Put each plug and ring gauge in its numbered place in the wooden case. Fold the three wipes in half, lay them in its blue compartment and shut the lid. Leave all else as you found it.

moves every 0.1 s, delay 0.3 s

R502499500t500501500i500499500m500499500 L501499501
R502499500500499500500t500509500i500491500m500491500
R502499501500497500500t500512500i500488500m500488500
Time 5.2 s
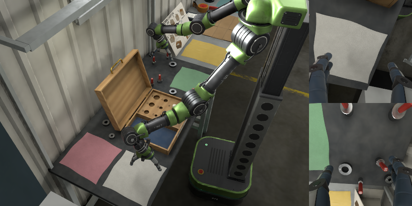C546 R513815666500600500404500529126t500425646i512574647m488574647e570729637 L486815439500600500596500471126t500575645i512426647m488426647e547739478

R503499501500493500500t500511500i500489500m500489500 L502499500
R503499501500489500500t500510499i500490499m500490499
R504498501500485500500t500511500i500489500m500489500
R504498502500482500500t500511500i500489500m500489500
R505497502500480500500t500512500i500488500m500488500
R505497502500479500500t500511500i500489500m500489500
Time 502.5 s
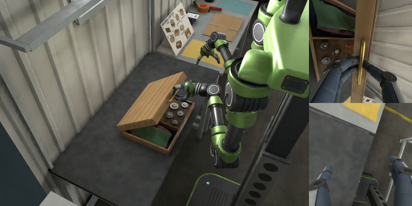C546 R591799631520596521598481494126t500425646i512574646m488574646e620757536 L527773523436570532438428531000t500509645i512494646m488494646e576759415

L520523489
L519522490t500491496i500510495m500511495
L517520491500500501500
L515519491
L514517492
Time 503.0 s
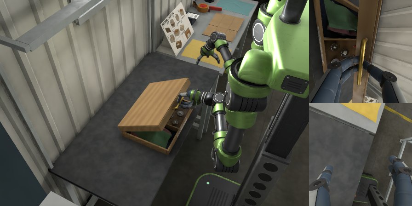C546 R591799631520596521598481494126t500425646i512574646m488574646e620757536 L535784520435568533439427530000t500509645i512495645m488495645e575759410

L512514493
L509508494
hold
hold
hold
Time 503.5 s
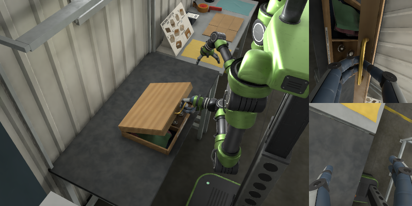C546 R591799631520596521598481494126t500425646i512574646m488574646e620757536 L539792518434568533440426530000t500509645i512495645m488495646e575759408

L506502496
L507506496500500501500
L509510495
L509513494
L510516494
L510518494
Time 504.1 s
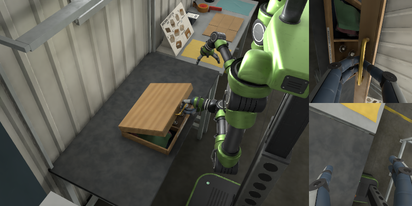C546 R591799631520596521598481494126t500425646i512574646m488574646e620757536 L540794517434567533440426530000t500509645i512496645m488496645e575759408

L510519494501499501500t500490495i500507496m500508495
L510521494
L510522494
L510522494
L510522494500500501500
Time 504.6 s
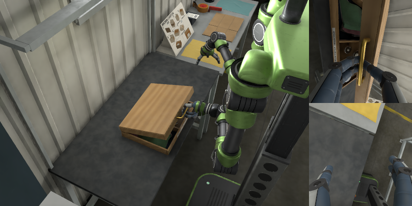C546 R591799631520596521598481494126t500425646i512574646m488574646e620757536 L542801516433567533441425530000t500509645i512496645m488497645e574759409

L509523495
L508522495
L508521495
L507519495500500500500
L507518496
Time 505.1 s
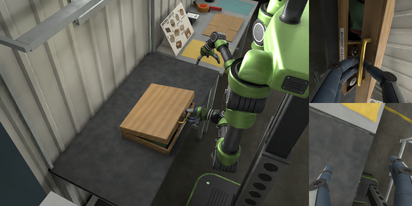C546 R591799631520596521598481494126t500425646i512574646m488574646e620757536 L545811515432565534442424529000t500508644i512496645m488496645e575759411

L506515496
L505513496500500500500
L505508497
L504504497
hold
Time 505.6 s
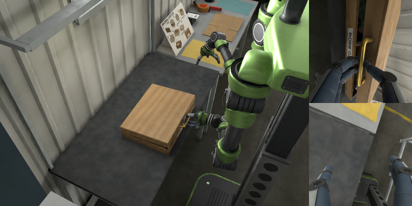C546 R591799631520596521598481494126t500425646i512574646m488574646e620757536 L546819514432565534442424529000t500508644i512497644m488497645e575759414

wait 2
L504500497
L504501497
L504502497
L504503497
L503504497
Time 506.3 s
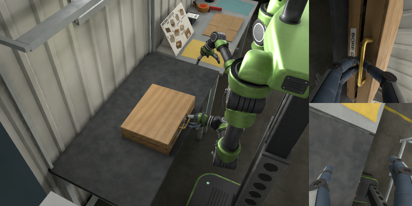C546 R591799631520596521598481494126t500425646i512574646m488574646e620757536 L546821514432565534442424529000t500508644i512497644m488497644e576759415

L503504497t500490496i500507497m500507497
L503503498
L503502498
L503502498
L503502497
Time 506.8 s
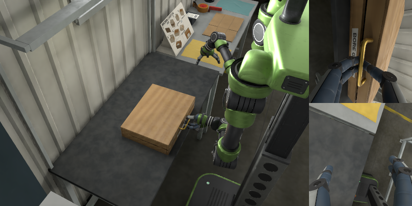C546 R591799631520596521598481494126t500425646i512574646m488574646e620757536 L547823514432565534442424529000t500508644i512497644m488497644e576759416

L503502497
L503502498
L503502498
L503502498
hold
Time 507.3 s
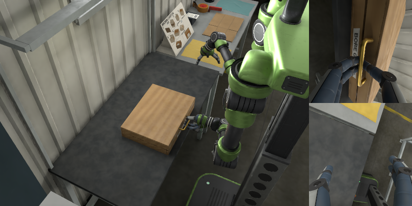C546 R591799631520596521598481494126t500425646i512574646m488574646e620757536 L547824514432565534442424529000t500508644i512497645m488497645e576759417

L502502498
hold
hold
hold
L501497498500500500500t500489495i500507497m500507497
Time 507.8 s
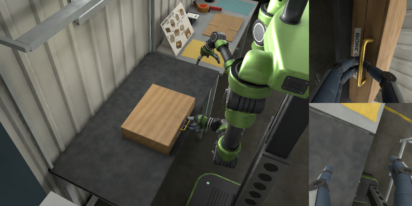C546 R591799631520596521598481494126t500425646i512574646m488574646e620757536 L547825514432565534442424529000t500507644i512497645m488497645e576759417

hold
hold
hold
L502499498i500509496m500509496
L501497498500500500500
hold
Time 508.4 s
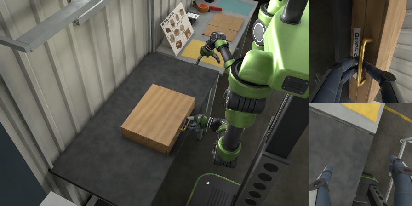C546 R591799631520596521598481494126t500425646i512574646m488574646e620757536 L547825514432565535442424529000t500506644i512497645m488497645e576759417

hold
L502499498
hold
L501501498t500494498i500505498m500505498
Lt500499500i500501500m500501500
Lt500501500i500499500m500499500
Lt500502500i500497500m500497500
Lt500504499i500496499m500496499
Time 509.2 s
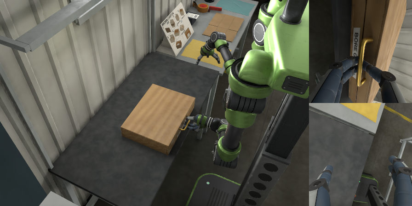C546 R591799631520596521598481494126t500425646i512574646m488574646e620757536 L546825514432565535442424529000t500506644i512497645m488497645e576759417

Lt500507500i500492500m500492500
Lt500510500i500488500m500488500
Lt500507501i500489501m500489501
Lt500505501i500494501m500494501
hold
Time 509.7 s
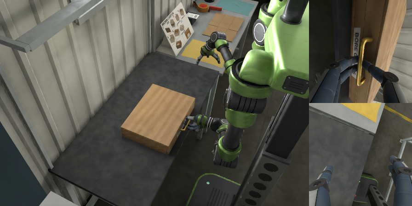C546 R592799631520596521598481494126t500425646i512574646m488574646e620757536 L547825514432565535442424529004t500512644i512491645m488491645e576759417

hold
hold
Lt500501501
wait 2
L503500498t500502501
L506499496
L509496494t500501500
L511492493
L514487492
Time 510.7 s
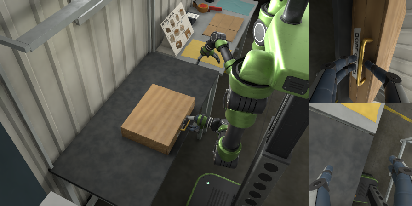C546 R592799631520596521598481494126t500425646i512574646m488574646e620757536 L547825514432565534442424529018t500518646i512483646m488483646e576759417

L515485491
L512488493
hold
hold
hold
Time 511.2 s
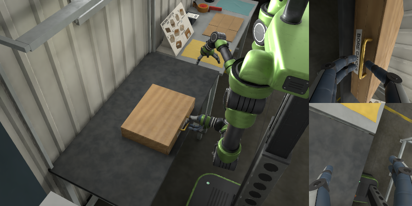C546 R591799631520596521598481494126t500425646i512574646m488574646e620757536 L552821511432565535442424529019t500519646i512483646m488483646e575759414

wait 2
L502497497t500504500i500495500m500495500
L503494495t500512500i500487500m500487500
L505490492t500520500i500479500m500479500
L507486489t500525500i500474500m500474500
L507483487t500527500i500472500m500472500
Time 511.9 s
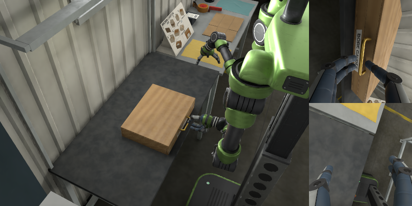C546 R591799631520596521598481494126t500425646i512574646m488574646e620757536 L553820510432565534442424529023t500521646i512481646m488481647e575759413

L506482484t500528500i500472500m500472500
L503483483t500526500i500472500m500472500
L500484482500499501500t500519500i500479499m500479499
L497485481t500512499i500488499
L496485481t500506499
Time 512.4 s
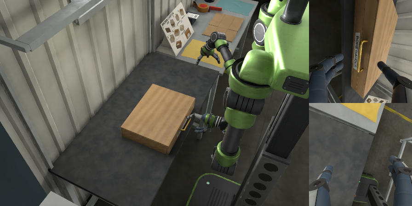C546 R591799631520596521598481494126t500425646i512574646m488574646e620757536 L555814507432565535442424529089t500554646i512447647m488447647e573759408

L496486481i500498500
L496486481m500499500
L496486481
L496485481
L496486480
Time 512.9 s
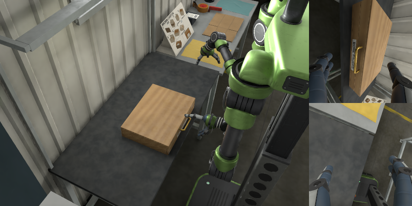C546 R591799631520596521598481494126t500425646i512574646m488574646e620757536 L554807499432565534442424529126t500575646i512426646m488427646e568758399

L496486481
L496486481
L496485481
L496485481
L496486481
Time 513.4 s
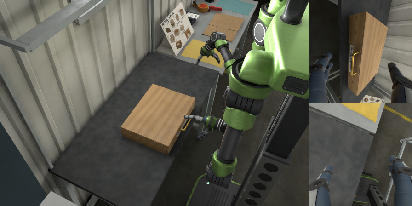C546 R591799631520596521598481494126t500425646i512574646m488574646e620757536 L553802492432565534442424529126t500575645i512426646m488426646e565756393

L496486481
L496486481
R501499499 L496486481
L497486481
L496486481
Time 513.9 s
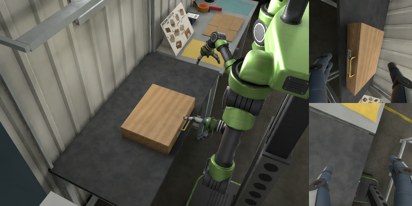C546 R591799631520596521598481494126t500425646i512574646m488574646e620757536 L551796484432565534442424529126t500575645i512426646m488426646e560753386

L496485481
L496486482
L497487483
L498489486
L498492489500500500500
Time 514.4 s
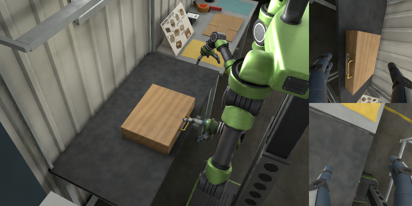C546 R591799631520596521598481494126t500425646i512574646m488574646e620757536 L549790476432565534442424529126t500575645i512426646m488426646e554750380

hold
hold
hold
hold
hold
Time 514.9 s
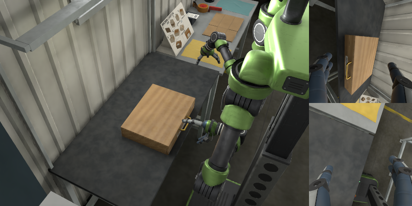C546 R591799631520596521598481494126t500425646i512574646m488574646e620757536 L547786471432565534442424529126t500575645i512426646m488426646e550747376

hold
hold
L502500499
hold
L502500500
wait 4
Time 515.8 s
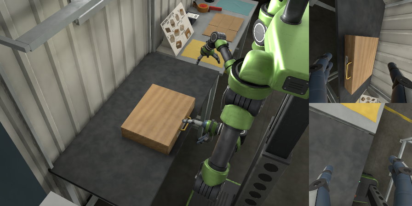C546 R591799631520596521598481494126t500425646i512574646m488574646e620757536 L548786471432565534442424529126t500575645i512426646m488426646e550747376

hold
hold
hold
hold
hold
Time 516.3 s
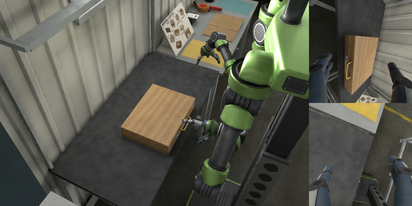C546 R591799631520596521598481494126t500425646i512574646m488574646e620757536 L548786471432565534442424529126t500575645i512426646m488426646e550747376

hold
hold
hold
hold
hold
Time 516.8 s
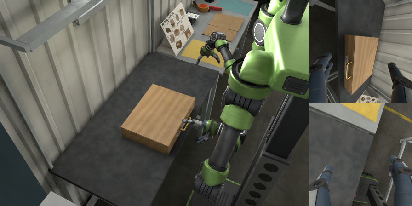C546 R591799631520596521598481494126t500425646i512574646m488574646e620757536 L548786471432565534442424529126t500575645i512426646m488426646e550747376

done
